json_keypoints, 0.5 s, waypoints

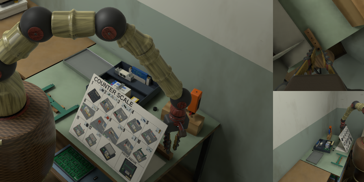R 289 -613 82, 0 0 -100, 60 -80 0, 23. Base. Camera -845 -790 1367, 72 22 -66, 36 -93 8
{"arm": {"points": [288.6, -612.6, 201.5, 276.0, -596.0, 81.5, 301.5, -630.0, 81.6]}, "base": [0.0, 0.0, 0.000]}

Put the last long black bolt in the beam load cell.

{"arm": {"points": [289.6, -612.9, 177.5, 276.9, -596.2, 57.5, 302.5, -630.2, 57.6]}, "base": [-0.1, 0.0, 0.000]}
